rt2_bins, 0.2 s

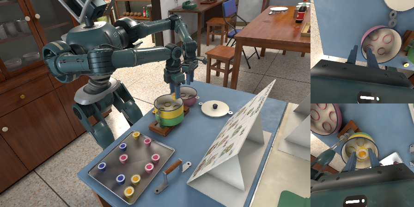R 451 67 160, 0 0 -100, 89 -46 0, 35. L 391 316 90, 0 -1 -100, 1 -100 1, 27. Base. Camera 899 -582 667, -55 61 -57, 79 61 -11

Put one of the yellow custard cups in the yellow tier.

0 127 133 126 128 128 128 185 128 128 128 128 128 128 192 128 128 128
